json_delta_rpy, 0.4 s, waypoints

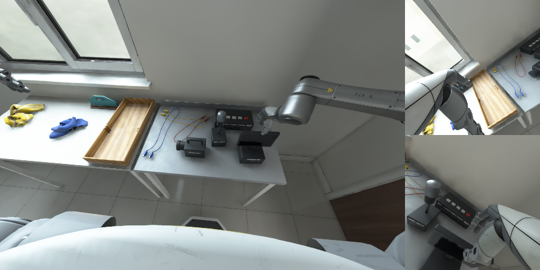R 570 -234 253, 0 0 -100, 100 1 0, 46, tips 14 20 134, 25 82 135, 7 82 135, -11 82 132. L 366 567 510, 0 0 -100, -100 0 0, 104, tips 9 10 133, 25 -112 135, 7 -113 135, -11 -113 131. Base. Head 5 52. Camera 128 8 741, 60 5 -79, 9 -100 0

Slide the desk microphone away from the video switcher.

{"right": {"position": {"x": 39.3, "y": 86.4, "z": 55.4}, "rotation": {"roll": 0.0, "pitch": -0.2, "yaw": 2.6}, "grip": 0.68, "thumb": {"thumb_x": -1.8, "thumb_y": -11.5, "thumb_z": 0.0}, "index": {"index_x": 0.0, "index_y": 12.7, "index_z": 0.0}, "middle": {"middle_x": 0.0, "middle_y": 12.7, "middle_z": 0.1}, "ring": {"ring_x": 0.0, "ring_y": 12.9, "ring_z": 0.0}}, "left": {"position": {"x": 0.2, "y": 0.4, "z": -0.2}}}
